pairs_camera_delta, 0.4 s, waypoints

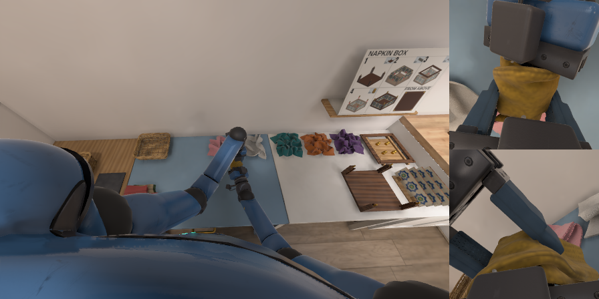R 49 48 890, -24 -81 54, 81 14 57, 10. L 55 64 876, -1 56 83, -97 19 -14, 58. Base. Camera 1690, 0 -56 -83

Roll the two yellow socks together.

R: position x=+0 y=+2 z=-1 rotation rx=-0.2 ry=-0.4 rz=-0.3 grip=+4 | L: position x=+0 y=+0 z=+0 rotation rx=-0.1 ry=+0.5 rz=-0.5 grip=-5
